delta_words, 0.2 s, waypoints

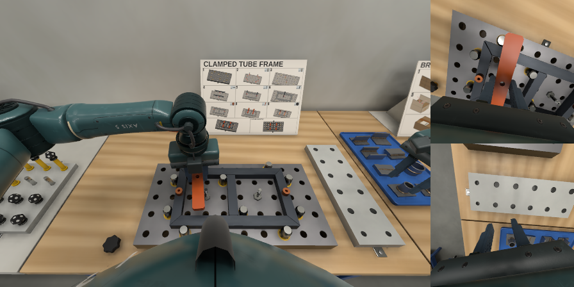R 468 358 228, -1 100 0, -31 0 95, 38. L -49 391 263, -1 100 1, 99 1 10, 30. Base. Head 0 45. Camera 1350, 0 71 71, 100 0 0

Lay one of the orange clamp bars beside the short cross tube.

R right 0 L right 18 down 2 near 19 cw 5 close 29 B500500500 E499500
